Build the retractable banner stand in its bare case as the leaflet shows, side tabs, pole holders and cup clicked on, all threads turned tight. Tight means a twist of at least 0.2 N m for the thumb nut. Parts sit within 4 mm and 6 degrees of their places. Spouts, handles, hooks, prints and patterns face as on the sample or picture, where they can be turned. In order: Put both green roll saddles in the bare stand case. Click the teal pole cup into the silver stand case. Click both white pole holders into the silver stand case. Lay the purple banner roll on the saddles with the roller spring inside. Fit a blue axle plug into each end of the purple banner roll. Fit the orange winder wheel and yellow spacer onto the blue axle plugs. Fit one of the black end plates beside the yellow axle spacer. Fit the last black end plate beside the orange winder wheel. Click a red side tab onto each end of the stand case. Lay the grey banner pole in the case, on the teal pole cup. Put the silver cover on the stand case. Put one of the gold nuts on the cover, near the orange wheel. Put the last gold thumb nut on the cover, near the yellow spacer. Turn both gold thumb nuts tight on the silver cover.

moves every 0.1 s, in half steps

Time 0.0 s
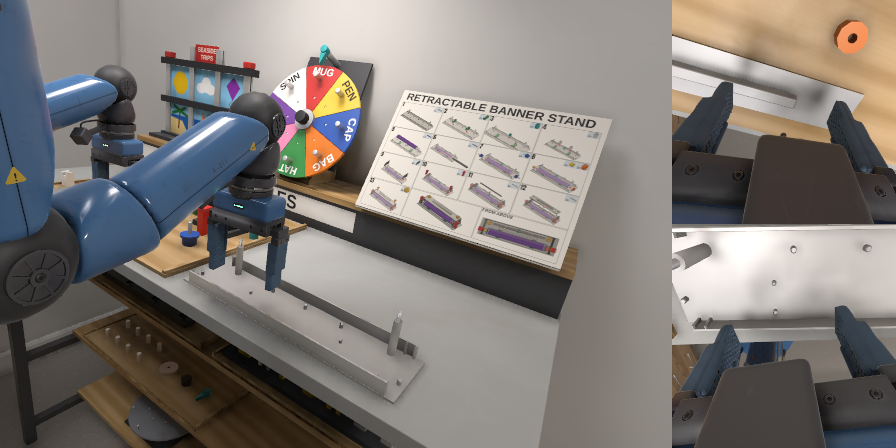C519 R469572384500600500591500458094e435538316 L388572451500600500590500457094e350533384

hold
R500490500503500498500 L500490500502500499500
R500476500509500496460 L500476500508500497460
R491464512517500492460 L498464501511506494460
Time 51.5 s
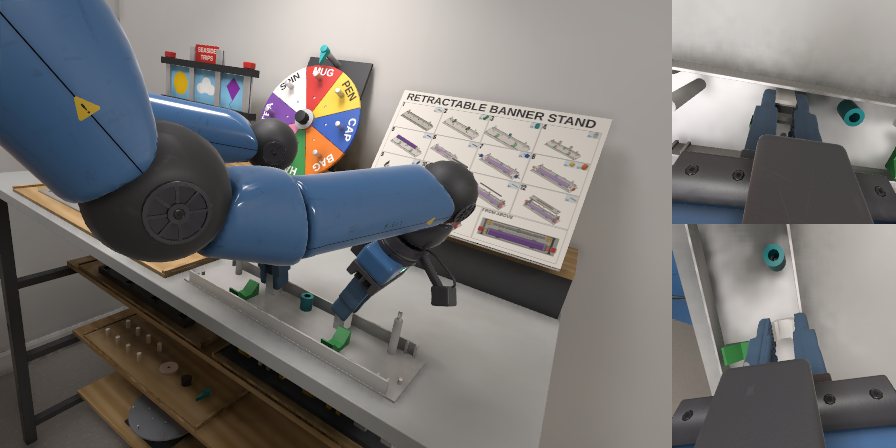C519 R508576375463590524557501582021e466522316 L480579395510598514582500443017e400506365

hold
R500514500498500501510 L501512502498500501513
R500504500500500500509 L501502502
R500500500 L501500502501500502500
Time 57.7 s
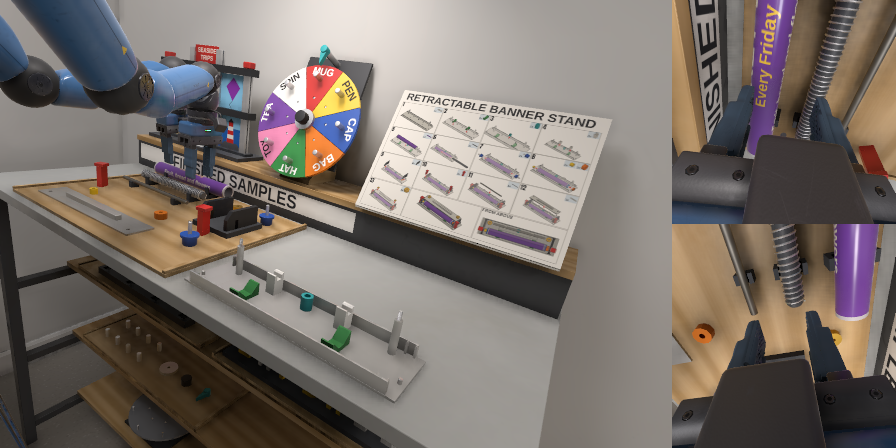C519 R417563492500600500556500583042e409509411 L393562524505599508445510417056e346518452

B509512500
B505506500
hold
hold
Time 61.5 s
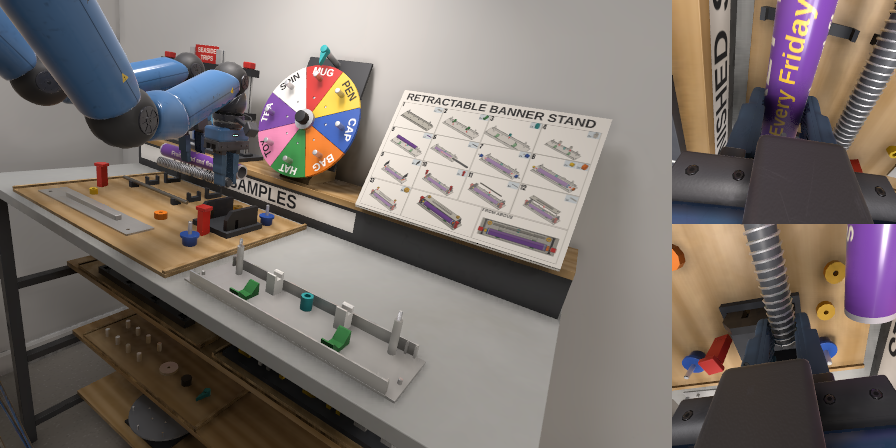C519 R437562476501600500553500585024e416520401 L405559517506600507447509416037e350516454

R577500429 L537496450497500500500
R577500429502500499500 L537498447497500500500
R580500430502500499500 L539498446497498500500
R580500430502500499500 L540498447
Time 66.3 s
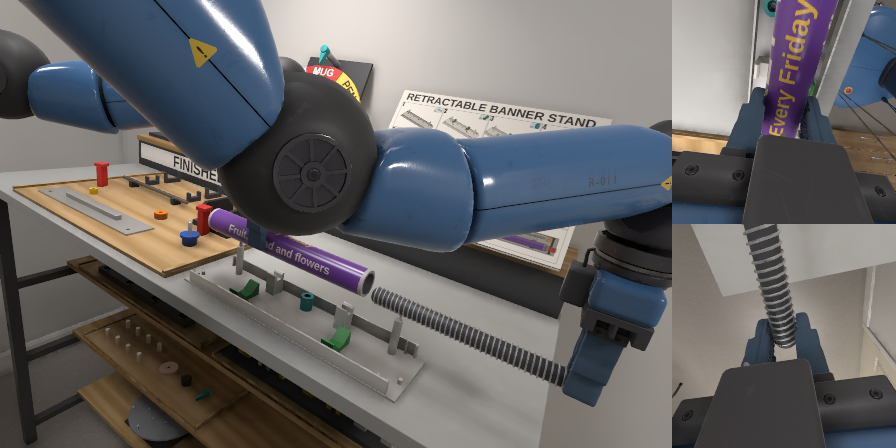C519 R566562327500600500557500582024e488510309 L476560388500600500443500418037e398510370

B485478501
B488483500
B491487500
B495492500
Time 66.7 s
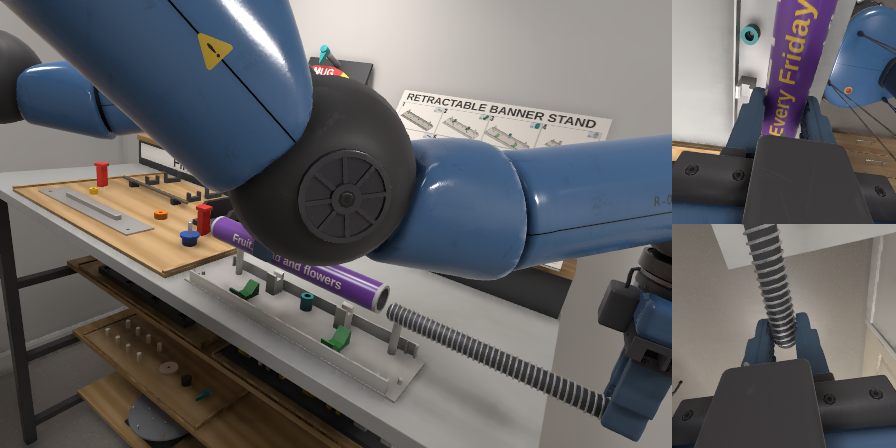C519 R569563319500600500557500582024e492510300 L479560381500600500443500418037e402510360

hold
hold
hold
hold
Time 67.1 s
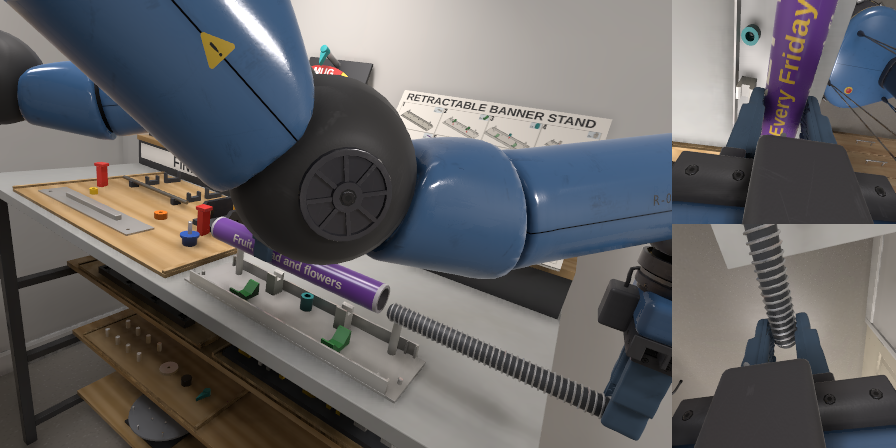C519 R569562319500600500557500582024e492510299 L479560381500600500443500418037e402510360

hold
hold
R499516496 L500508497
R499534496 L500522497
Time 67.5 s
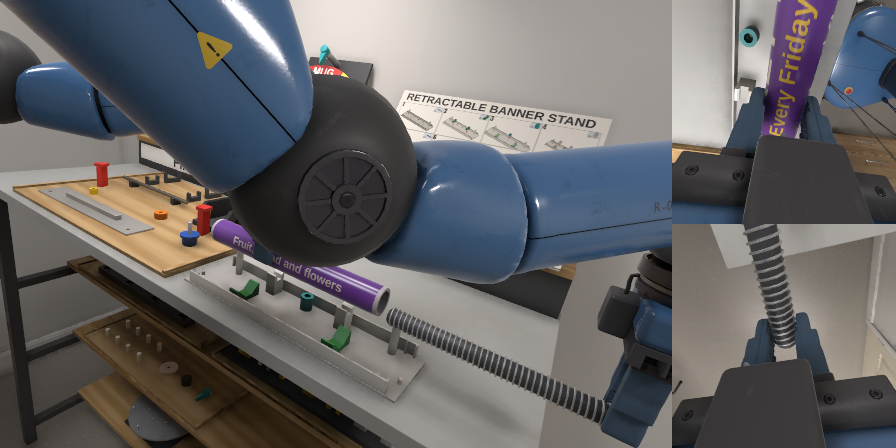C519 R569565318500600500557500582024e492510299 L480562380500600500443500418037e402510360

R498550497500502500500 L502536499500502500500
R498558497 L502546499
R498550497 L500542500
R499534498 L499532498
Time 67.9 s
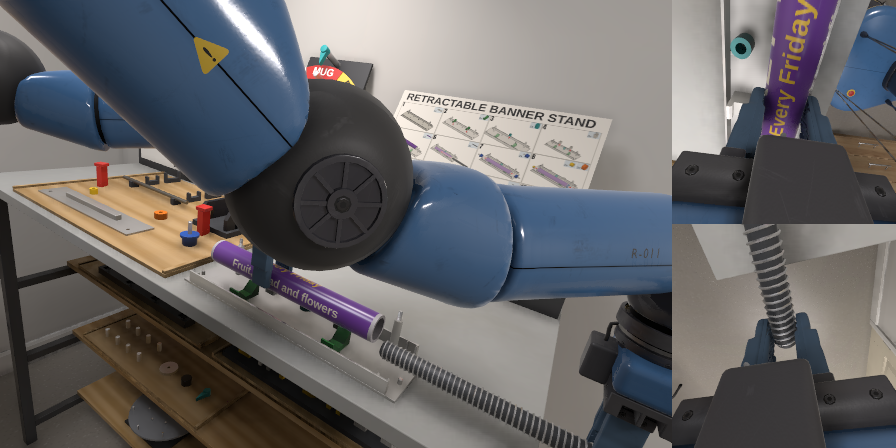C519 R569577318500600500557500582024e492511299 L480571380500600500442500418037e403510360

R499516498 L499516498
hold
hold
hold
hold
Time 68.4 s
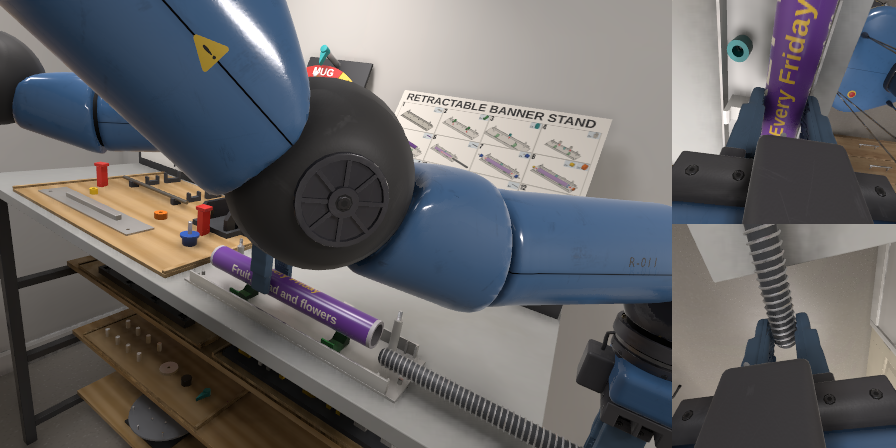C519 R569578318500600500557500582024e492511299 L480573380500600500442500418037e403510359

hold
hold
R498496501 L498498501
hold
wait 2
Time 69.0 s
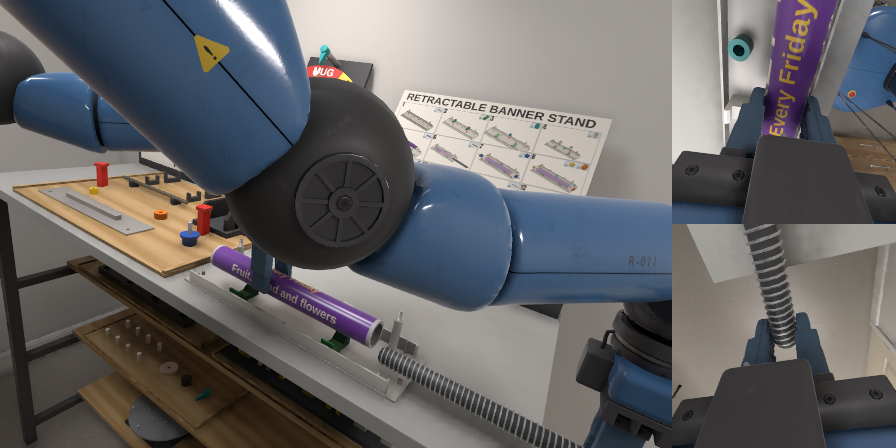C519 R569578318500600500557500582024e492511299 L480573380500600500442500418037e402510360

L499510498
L500520497
L500518497
L500514500
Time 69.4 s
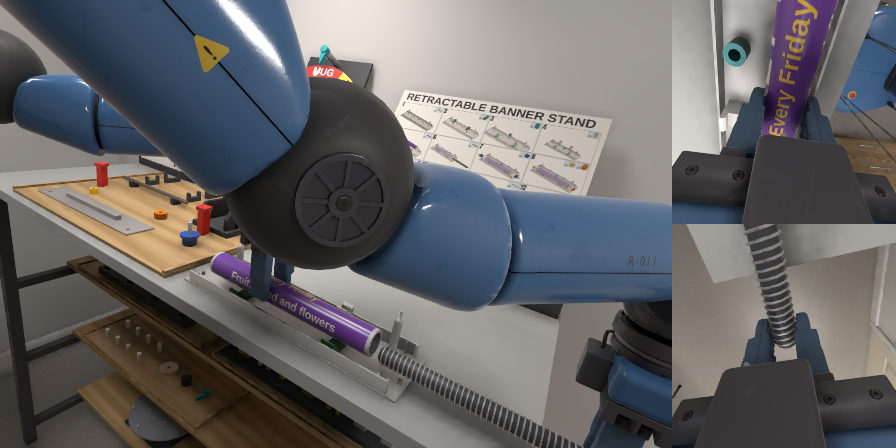C519 R569578318500600500557500582024e492511299 L480576380500600500442500418037e403510360

L500512500
L500508500
L500504500
hold
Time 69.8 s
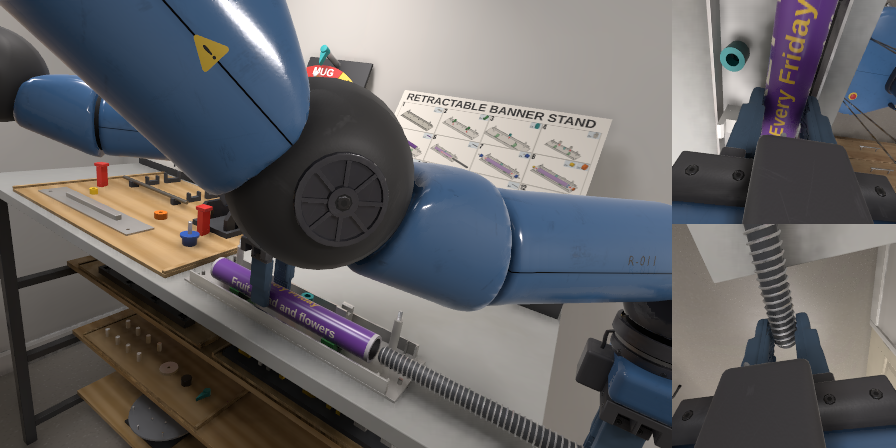C519 R569578318500600500557500582024e492511299 L480578380500600500442500418037e403509360

hold
hold
R497500502
R494500505
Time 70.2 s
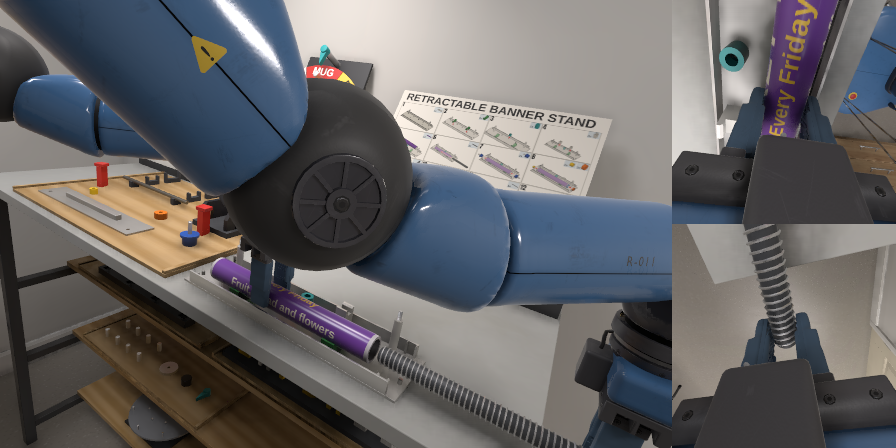C519 R569578318500600500557500582024e492511299 L480578380500600500442500418037e403509360

R490500507
R490498507
R488498507501500502500
R489498506
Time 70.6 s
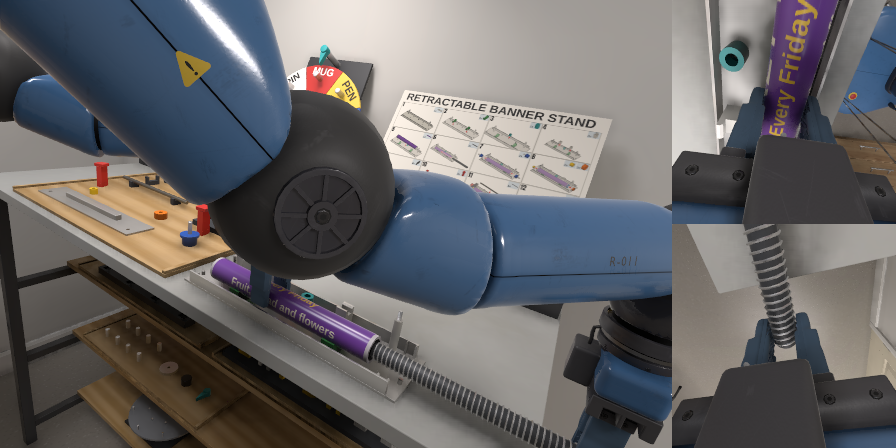C519 R567578320500600500557500582024e490513299 L480578380500600500442500418037e403509360

R490500507
R490500507
hold
R498498501
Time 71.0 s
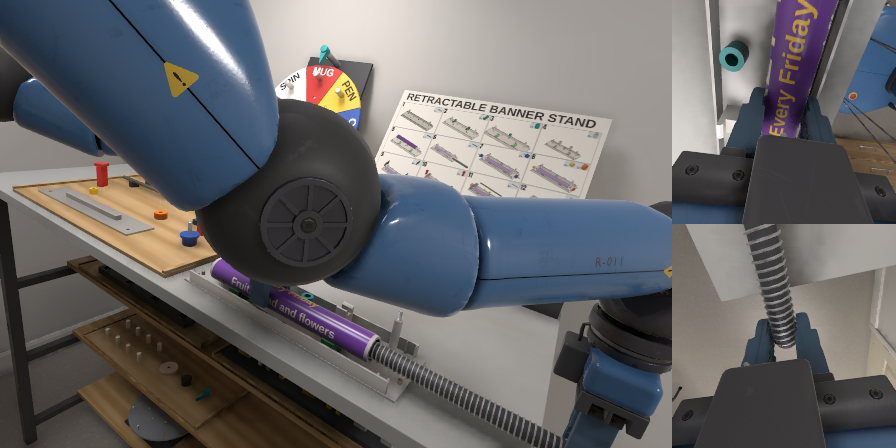C519 R565578321500600500557500582024e488514299 L480578380500600500442500418037e403509360

hold
hold
R481498512
R459498526
R442500539
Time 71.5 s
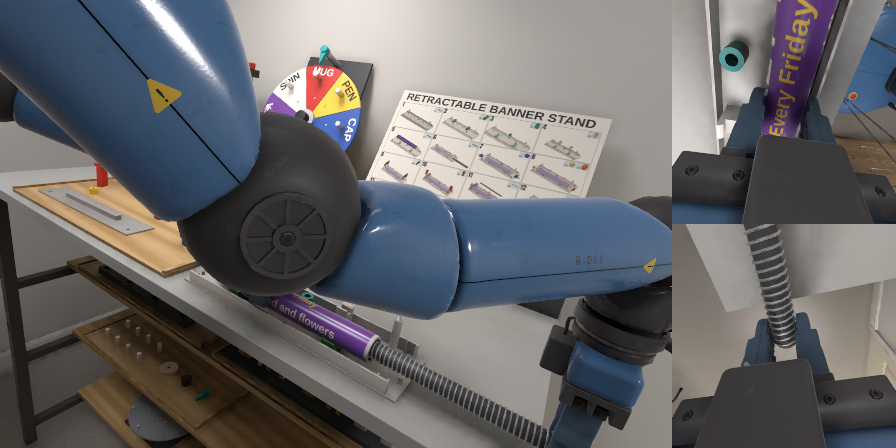C519 R561578323500600500557500582024e485517300 L480578380500600500442500418037e403509360

R430500547
R427500550
R427500550
R426500551
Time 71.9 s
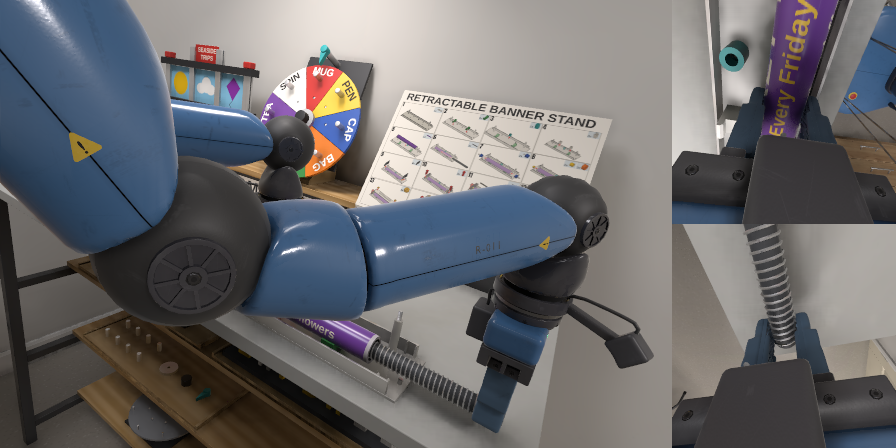C519 R546578334500600500557500582024e473525302 L480578380500600500442500418037e403509360

R426500551
R426500551
R429500549
R438498541
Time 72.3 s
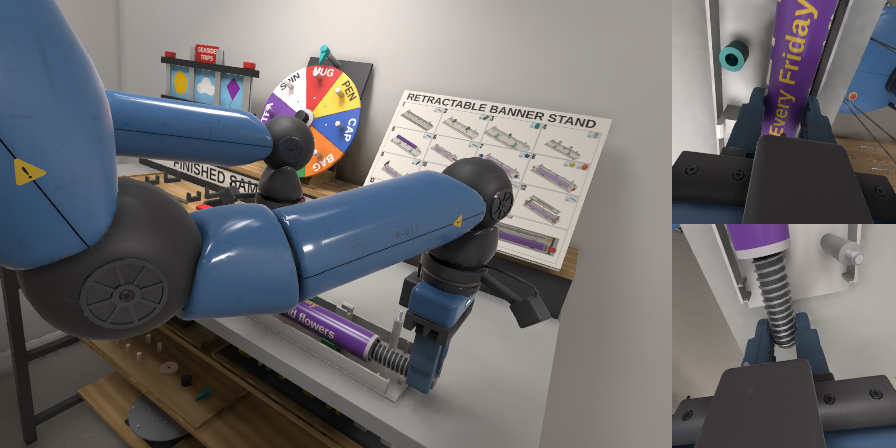C519 R530578346500600500557500582024e462529304 L480578380500600500442500418037e403509360

R452498533
R465500524
R476500515
R488500507
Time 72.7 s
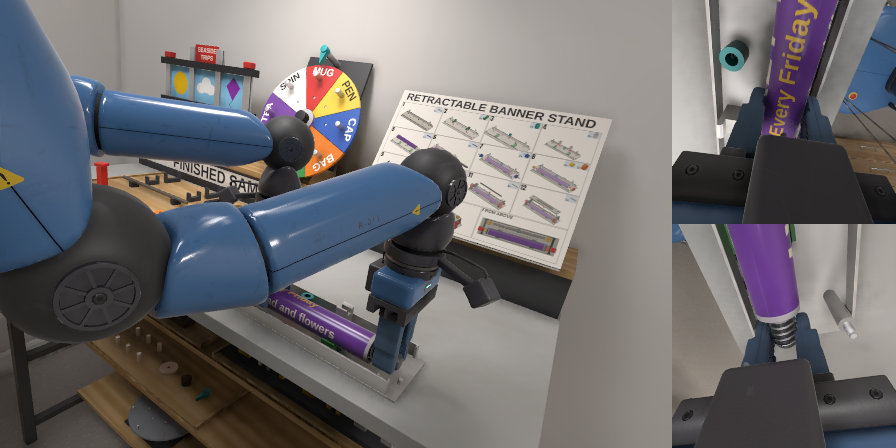C519 R522578351500600500557500582024e458531304 L480578380500600500442500418037e403509360

hold
hold
hold
R500498500500500500510 L499500498500500500510
R498498501500500500506 L500500497500500500509
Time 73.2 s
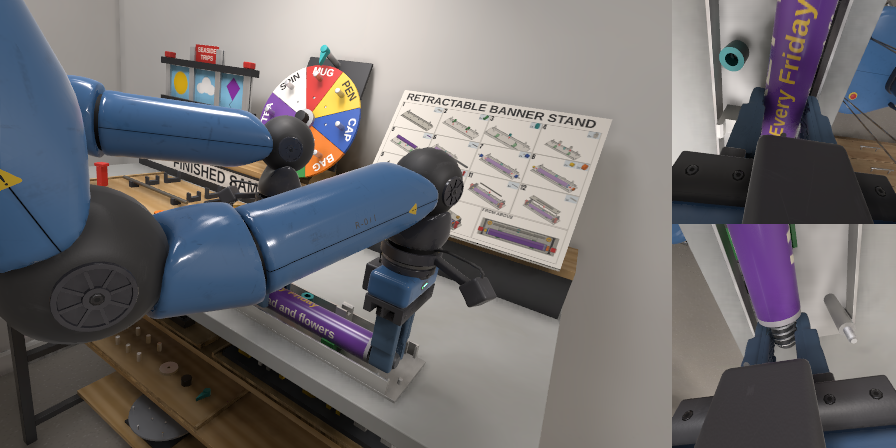C519 R521578352500600500557500582024e458531304 L480578380500600500442500418037e403509360

hold
R500496500 L499496498
R502480499 L499480498
R499460498502500499500 L500462500
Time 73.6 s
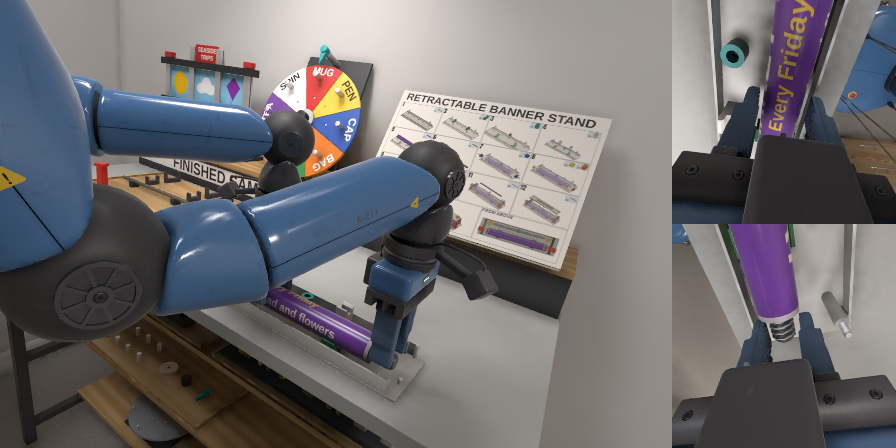C519 R521575352500600500557500582030e458531305 L480575380500600500442500418046e403510359

R496440501505502496500 L501442502
R489432506506502495496 L499434508500496497480
R468450524510506500500 L494450532501484492500
R444476545512512506500 L489476556502474489500
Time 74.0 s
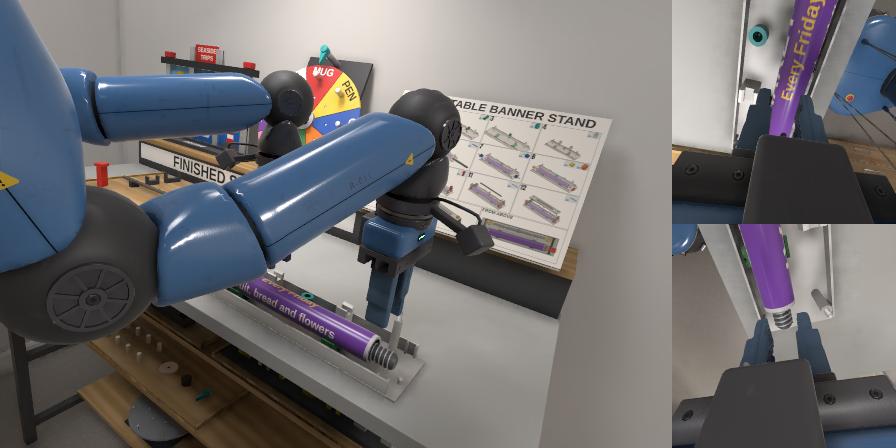C519 R516564355502600507561493579026e457531305 L479564385504600501449503414026e401511361

R432492556512516509500 L489492568502468486500
R431496557513516510500 L490496570502468483500
R432498556513514510500 L489498568502468483500
R434498555513514510500 L488498567504468485500
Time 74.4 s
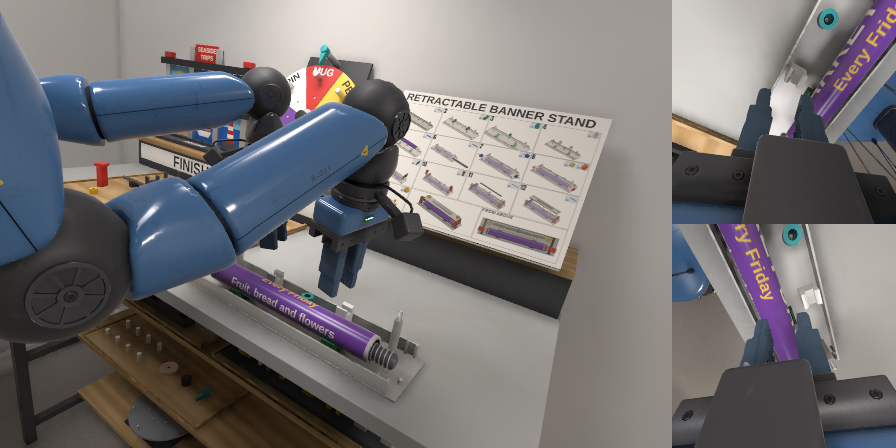C519 R501563369496599516570491571026e452533305 L477563400516599505473509404026e396515366

R435498554513514510500 L491498567505468484500
R434498555513514510500 L489498568505468484500
R432498556513516510500 L489498568504468485500
R434498555513516510500 L489496568504468485500
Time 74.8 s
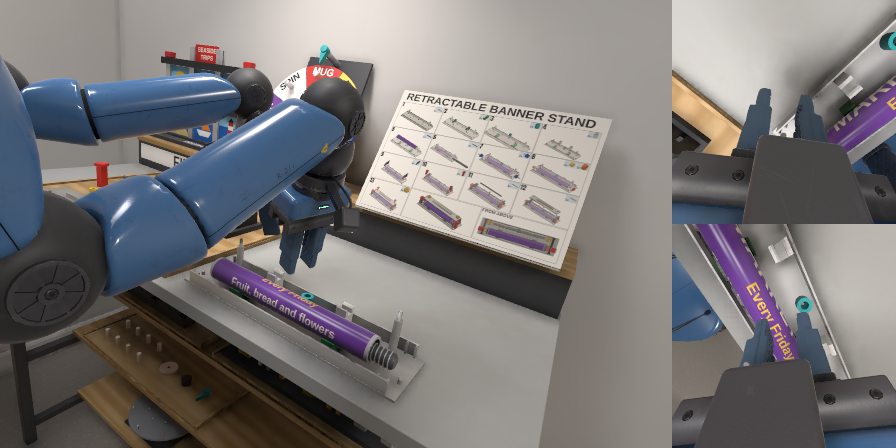C519 R487562381492596526579490561026e447533306 L475563415525596513499513401026e391517370

R435498557513514510500 L487498570502468483500
R434496555513514510500 L487498570502468483500
R433498553513514510500 L487496570504468485500
R434498555513514510500 L487496570504468485500
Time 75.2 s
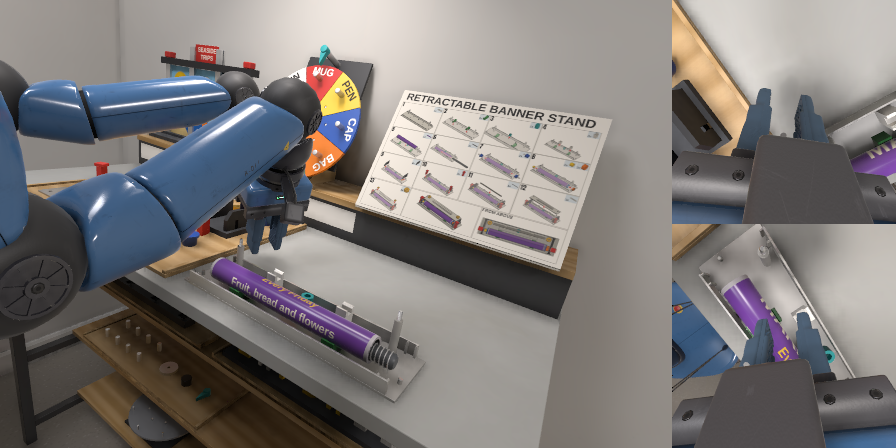C519 R472562394488592536586491551026e443534307 L473562431533592522525514404026e388517374

R434498555516516511500 L487496570504468485500
R434498555516516511500 L487496572504468485500
R434498555513514510500 L486496571504468485500
R434498555513514510500 L486496571505468484500
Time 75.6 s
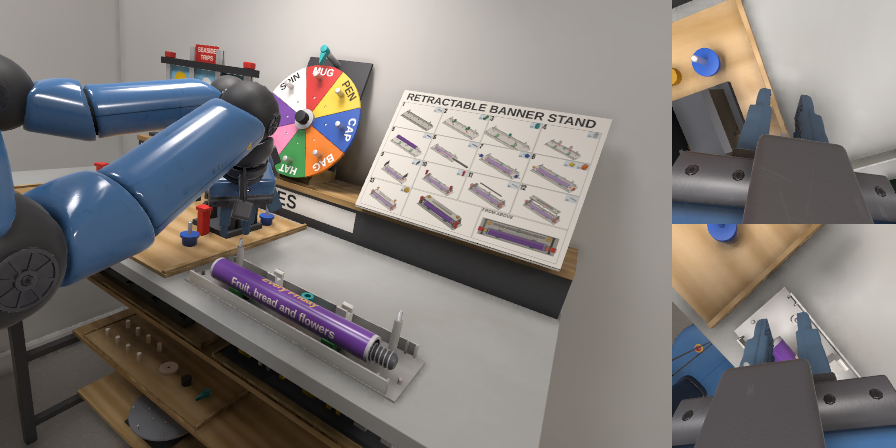C519 R457562407486587547592493540026e439534307 L470561447537587532549511414026e386516379

R437498555513514510500 L486496568505468484500
R437498555513514510500 L485498566505468484500
R438496557513514508500 L487498565505468484500
R439494556513514508500 L485498564505470484500
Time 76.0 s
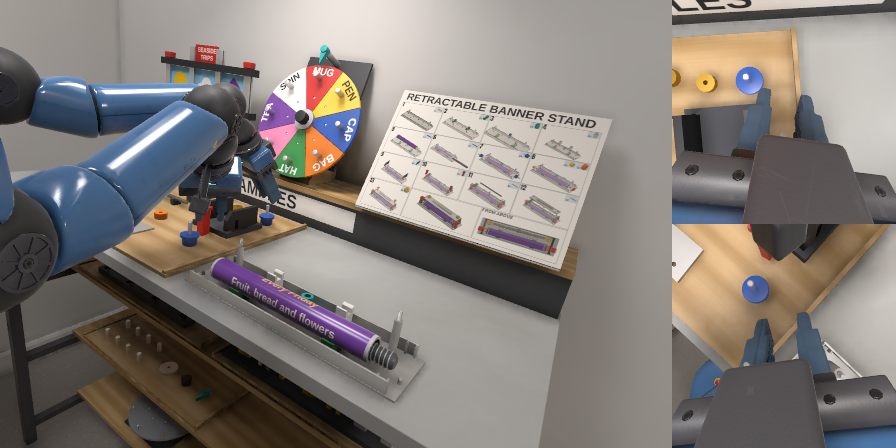C519 R444561420486581557596496529026e435534310 L467561462538581544570506429026e385515383

R443496553513514510500 L485500559505472484500
R449498549512512509500 L484500552505472486500
R462496539509510506500 L489500538503478490500
R476496525505506504500 L492500526502486493500
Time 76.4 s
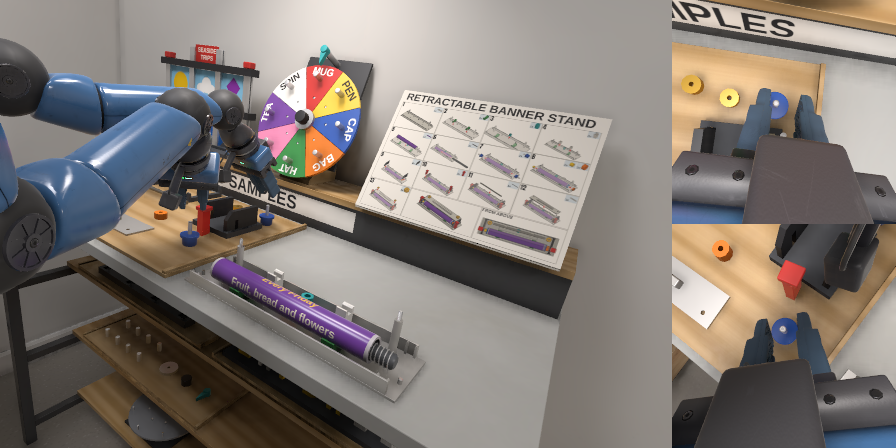C519 R434561430487576564598499520026e432533314 L465562473537576553582500443026e385512386

R487498510502502503500 L497498512502494496500
R496498501 L500498503
hold
hold
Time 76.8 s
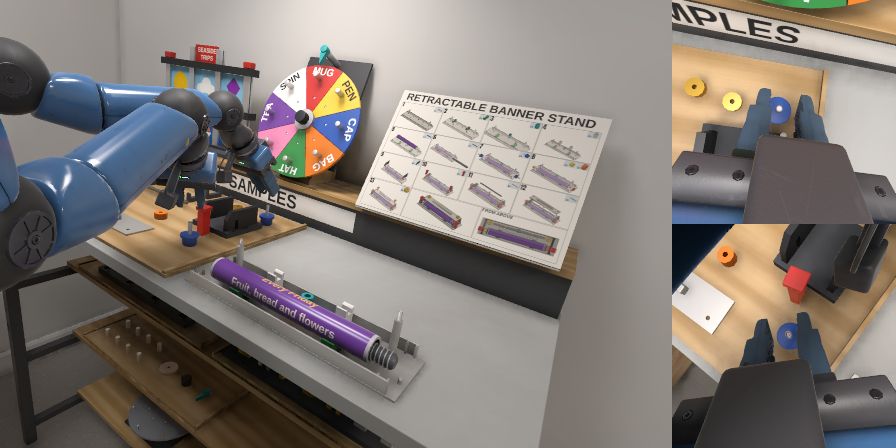C519 R433561430487575564598500520026e432533315 L464561474537576554583500444026e385512387

hold
R500518500 L500516500
R500538500502502499500 L500532500
R500548497 L500544500
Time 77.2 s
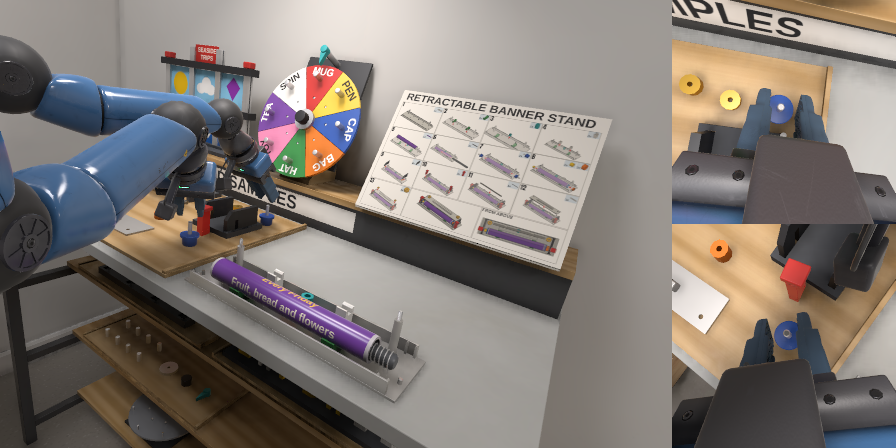C519 R433566430488575565598500519026e432533314 L464566474537576554583500444026e385511387

R500550497499500498493 L500548500502500499493
R502540499 L499538498
R500524500 L499524498
R500510500 L500510500
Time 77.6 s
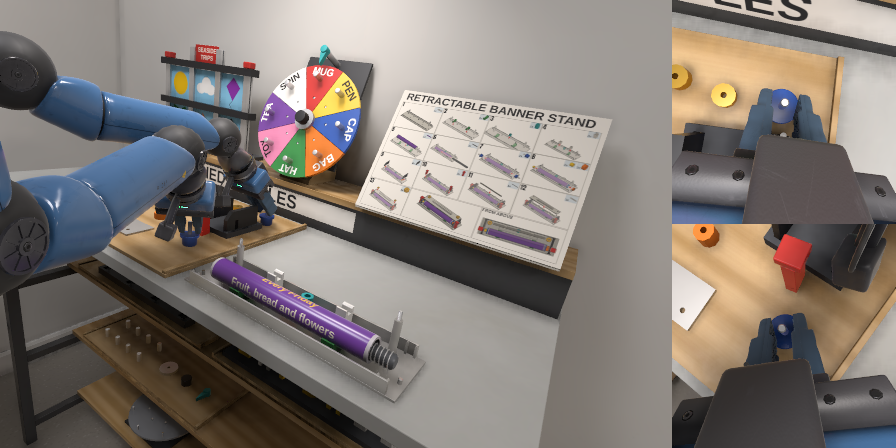C519 R433574430488576564598499519019e432533313 L464574474537575555583500444019e386510388

L500502500
hold
R499500498500500500481 L499500498498500501481
hold
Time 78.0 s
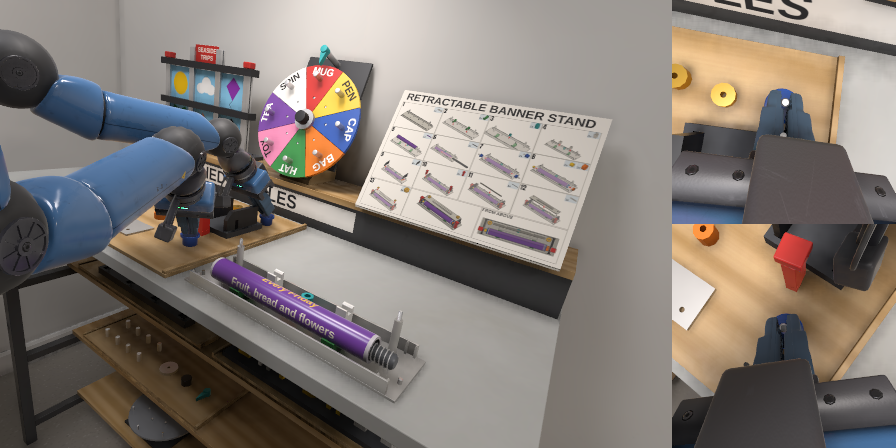C519 R433574430488576564598499519007e432533313 L464574474537575554583500444008e387509388

R500500500
hold
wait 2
R500480500 L500480500
R500458500 L500456500
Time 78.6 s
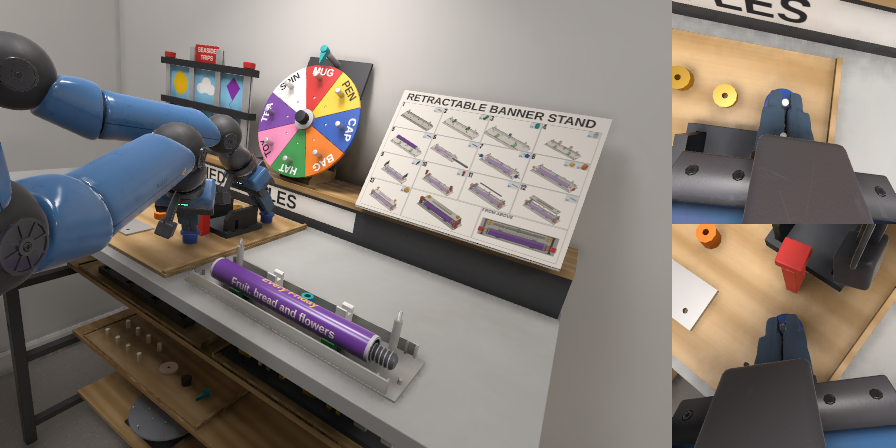C519 R433573430488576564598499519006e432533313 L464573474537576554583500444007e386510388

R500434500 L500434500
R502422496500502503500 L499424498500498500500
R520434480497508510500 L495434484492492496500
R541456464494516519500 L493452470482488493500
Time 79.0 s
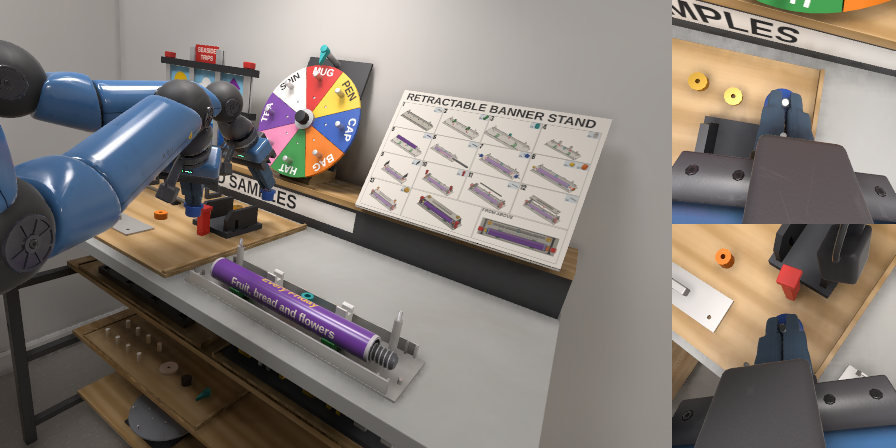C519 R435558428488576564599503516006e432533314 L464558473536577553584497447007e385513386

R551478454491520524500 L492476463477486492500
R554490452490522527500 L491492462474484492500
R555498453490524527500 L490498460474484492500
R555500453489524526500 L490498460474484492500
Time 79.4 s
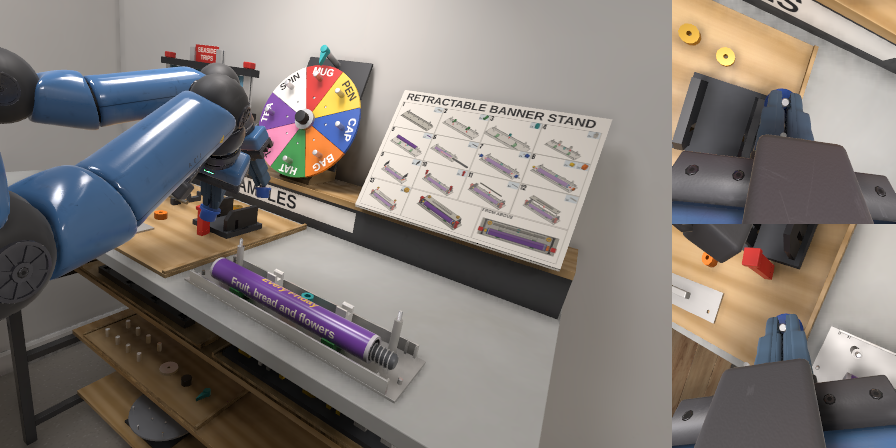C519 R447555418483577562597523498006e436534308 L462554464535584542589483458007e383515385

R554498452491524524500 L490498460474484492500
R554498452492524526500 L488498461474484492500
R557498452490522527500 L490498460474484492500
R557498452490522527500 L492498459474484492500
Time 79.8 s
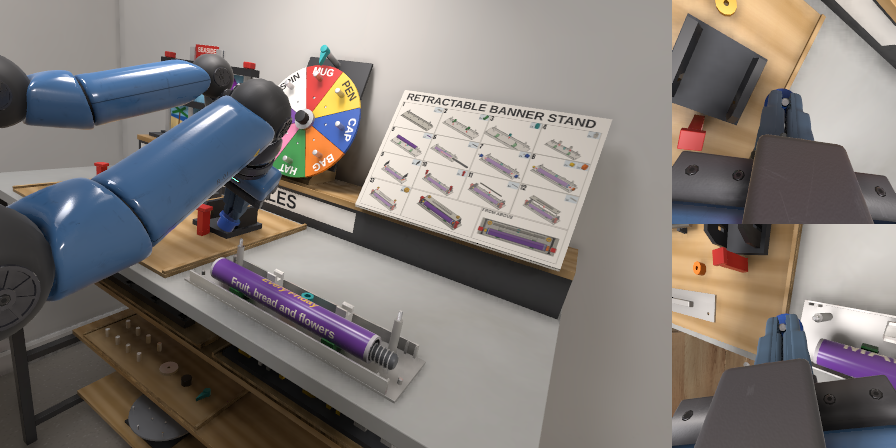C519 R460554405477577560587544477006e439535304 L459554454536589528592470477007e381516384

R554498452489524526500 L492498459474484492500
R554500452489524526500 L490498460474484492500
R555500453490522527500 L491498462474484492500
R555500453490522527500 L491500462474484492500
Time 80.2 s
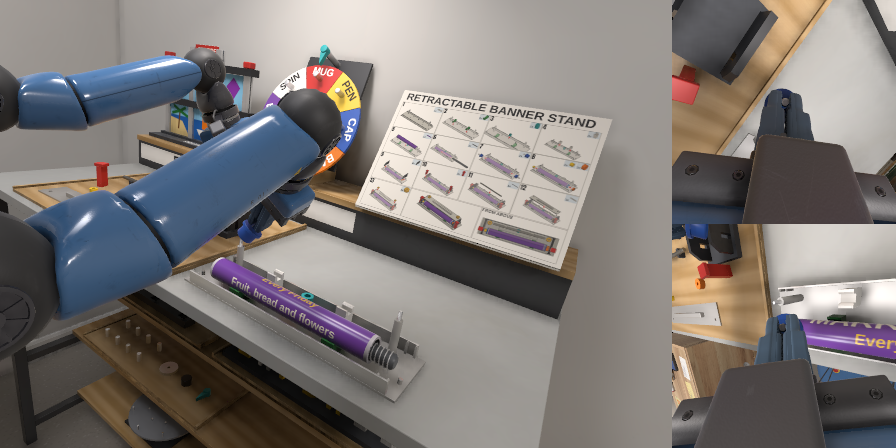C519 R473554395472575559570558459006e442536301 L457554445539591514592462496007e379519382

R555500453489522526500 L492502459474484492500
R557500452489522526500 L492500459474484492500
R555500451489524526500 L491500462474484492500
R554502452489524526500 L490502460474484492500
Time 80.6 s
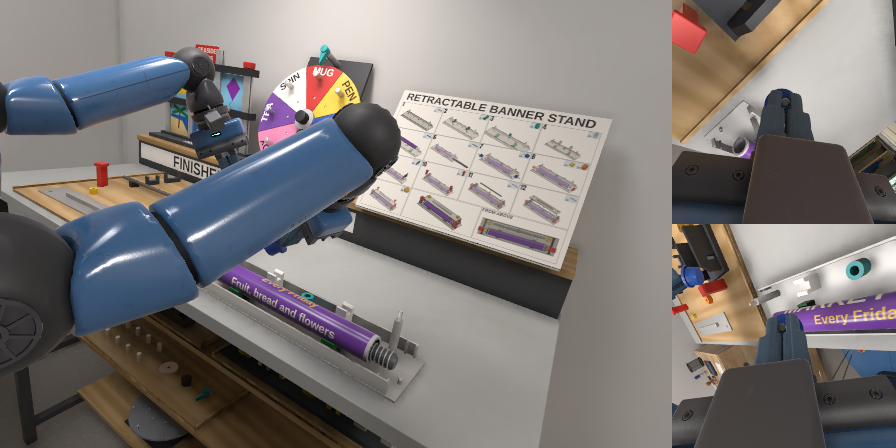C519 R483554385467574559551566445006e446535299 L455554438542591503590458513007e376521381

R555502453489522526500 L492504459474484492500
R555502453489522526500 L492502459474484492500
R555502453489524526500 L493502460474484492500
R555502453489524526500 L493504460474484492500
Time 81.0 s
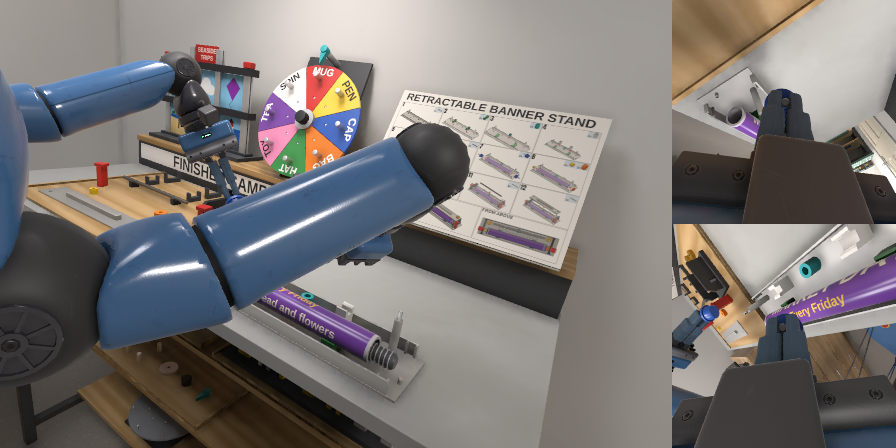C519 R495555374463571560526570433006e452534298 L453555429548587491584457533007e372524378

R557502452489524526500 L491504462474482492500
R557504452489522526500 L491504462474484492500
R555504453489522526500 L493504460476484491500
R555504453489524526500 L493506460474484492500
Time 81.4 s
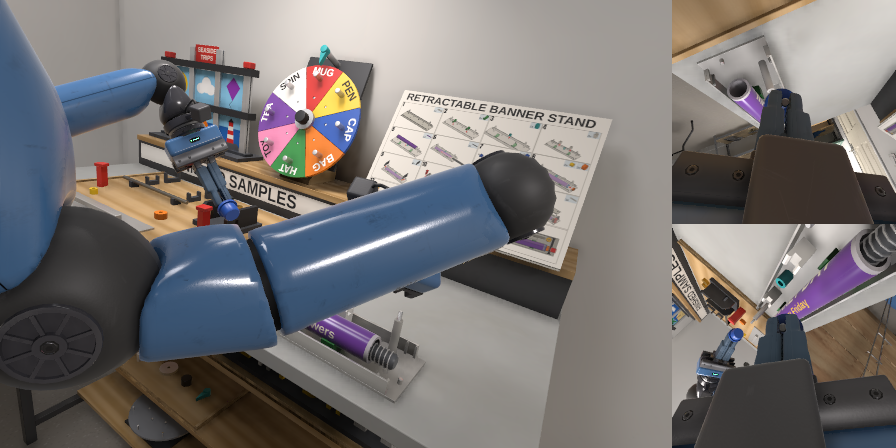C519 R509556362459568561496566425006e460532296 L451556419556580480575461554007e367528374

R555502453489524526500 L493506460474484492500
R558502454491524524500 L491504462474484492500
R557504452491524524500 L491504462474484492500
R555504453489522526500 L492506463476484491500
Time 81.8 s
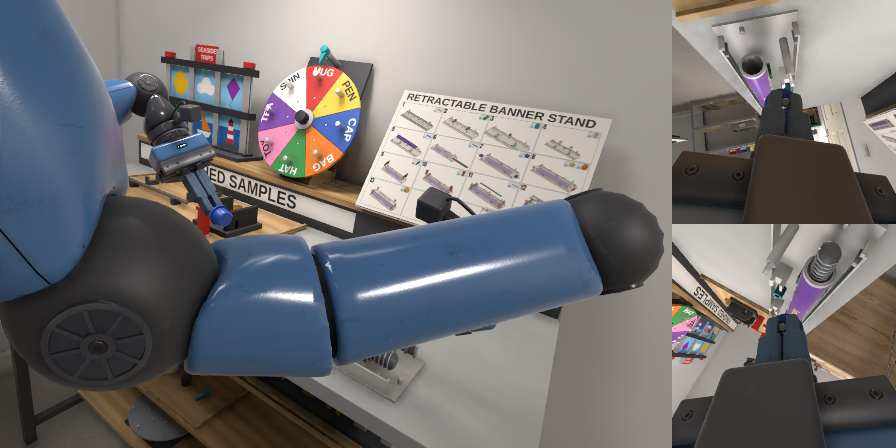C519 R522557352458563565469557424006e469528294 L449557410563572472565470570007e361532369

R553502457489522526500 L494506465477484492500
R548502461491520522500 L493504468478486494500
R537502470494516515500 L494502475484490495500
R524502479496510511500 L497502482489492496500
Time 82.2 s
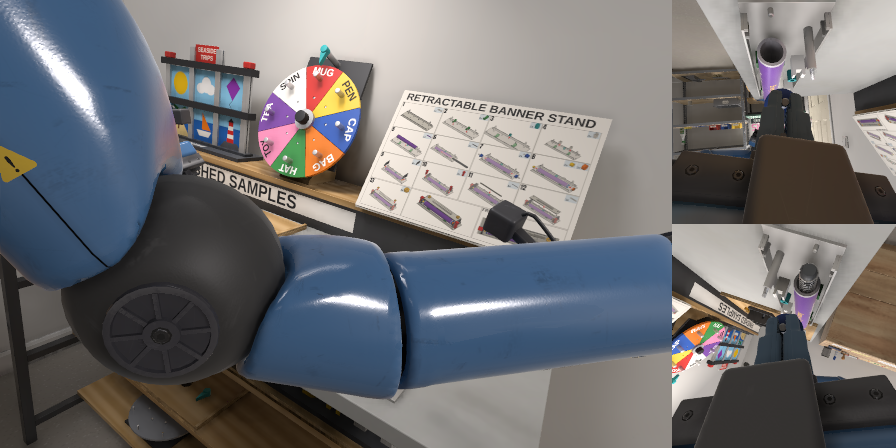C519 R531557344457560567451547426006e477524291 L448558404569565468557478579007e356534363

R512502489496506505500 L498500491495496496500
R503498498498502501500
hold
hold
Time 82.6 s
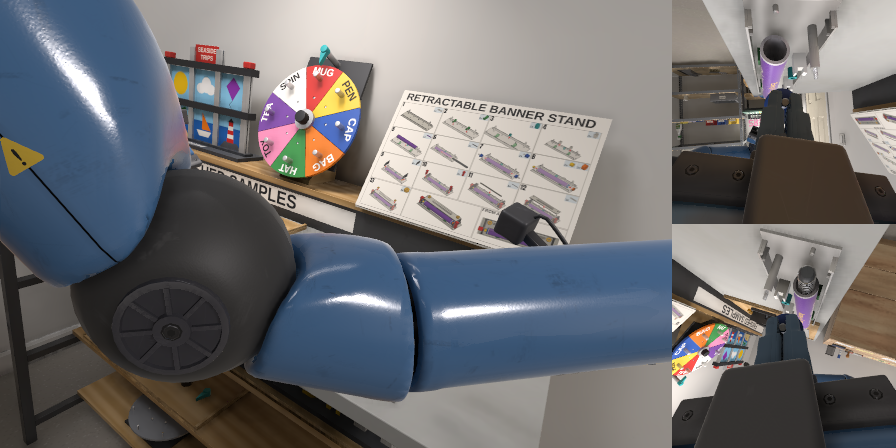C519 R532557343457560567449545427006e479523291 L447558403570564468556479580007e355535362

R501522502500500503500 L498520501
R501546502496498505500 L497542500498500501500
R502566503495498506500 L497562500
R504576502496500505500 L497572500
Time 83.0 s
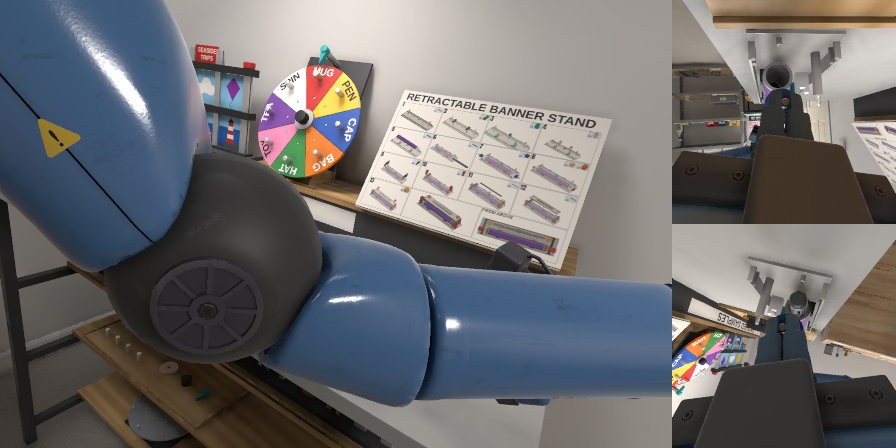C519 R533566343454560565449542425006e482521292 L447567403570564467556480580007e355535362

R501566502 L498562501
R500546500497500500500 L500544500
R499522498 L499522498
hold
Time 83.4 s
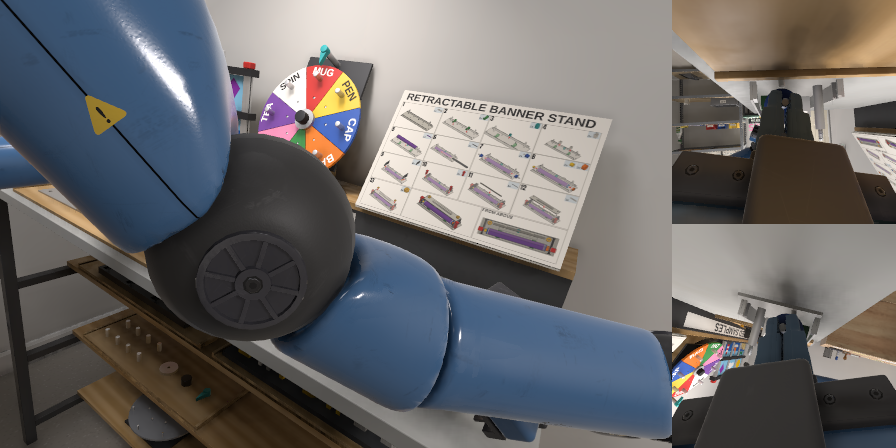C519 R533577344453560565448540425006e485518292 L447577403570564468556480580007e355535361

hold
hold
R490500507 L502498499
R479500516 L506498498
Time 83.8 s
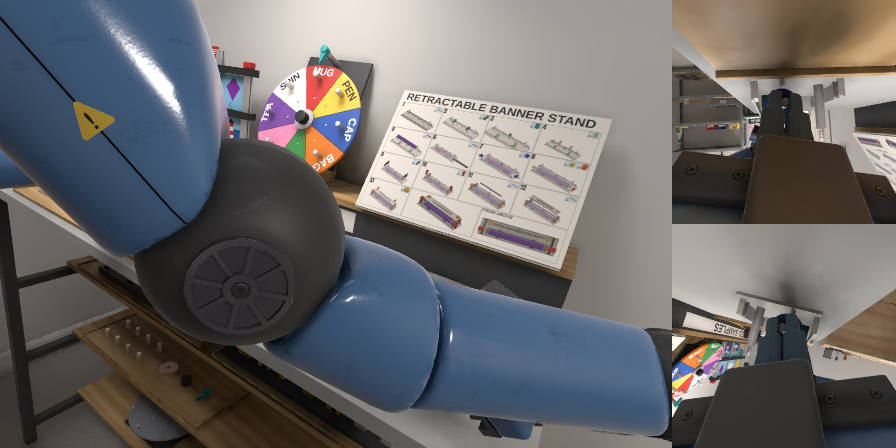C519 R532577345453560565448540425006e484519293 L447577403570564468556480580007e354535361

R473498518 L508498497
R470496517 L505498496
R472498516503502500500 L505498496
R478498514 L505498496
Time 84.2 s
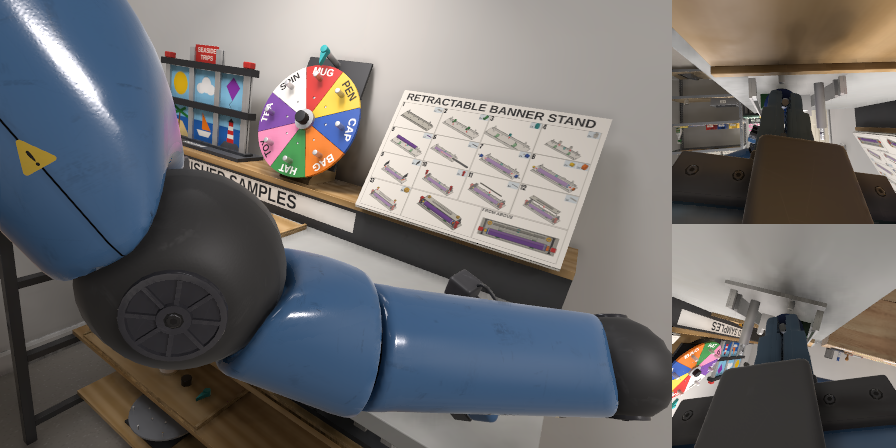C519 R526577348454560565448541425006e477523293 L449577402570564468556480580007e355535361

R484498509 L505500496
R492502506 L505500496
R494502505 L506500495
R494500505 L508500497
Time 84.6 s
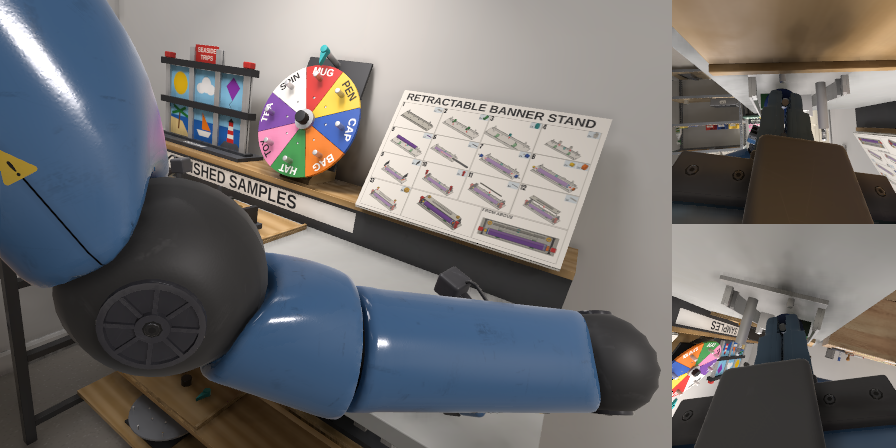C519 R524577350454560566447541426006e475525293 L449577402570564468556480580007e355535361

R487500510 L514500492
R480500513 L522500486
R478500514 L522500483
R473502518 L526500481
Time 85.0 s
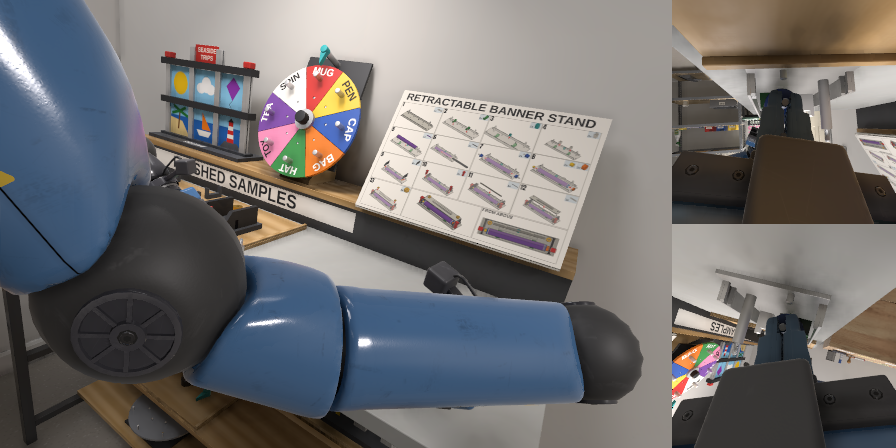C519 R522577351455561566447541426006e472526294 L452577400569565468556480580007e356535361

R473502518 L527500482
R472502516 L527500482
R475502516 L522498483
R476504515 L519498486
